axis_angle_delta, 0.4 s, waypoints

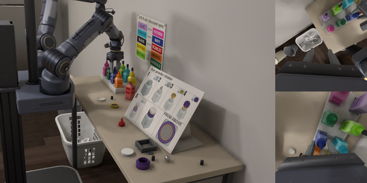R 484 137 959, -1 0 -100, 90 43 -1, 41. L 464 398 1152, 0 0 -100, -58 -82 0, 49. Base. Camera -195 -1739 1582, 39 85 -36, 92 -39 6

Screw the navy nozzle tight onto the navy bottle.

right position: 0.1 0.0 0.0; rotation: 0.01 0.00 1.00 27.6; gripper: 0.1
left position: 0.1 0.0 0.0; rotation: 0.59 0.48 -0.65 0.6
base: 0.0 0.0 0.0
